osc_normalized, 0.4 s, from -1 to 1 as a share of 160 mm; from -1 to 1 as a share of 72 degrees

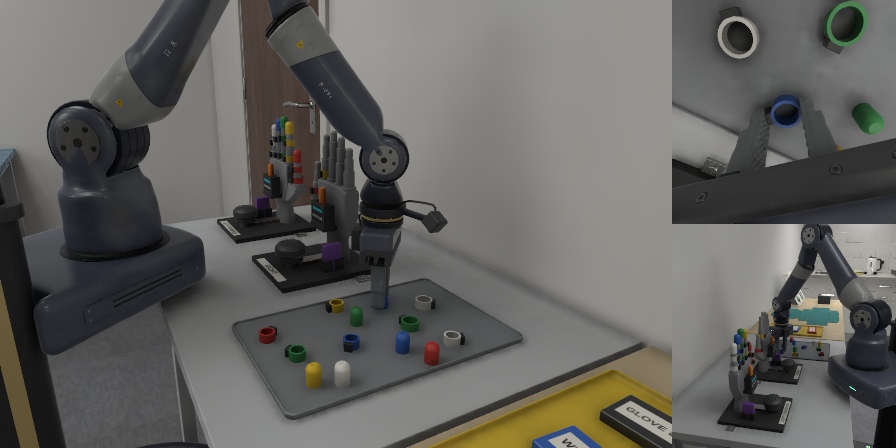R 224 -398 22, 0 0 -100, -97 -23 0, 31. Base. Camera -424 -663 362, 84 45 -30, 47 -88 0

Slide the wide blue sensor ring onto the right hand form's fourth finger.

[0.083, 0.124, 0.251, 0.002, 0.001, 0.161, 0.55, 0.000, 0.000, 0.000]
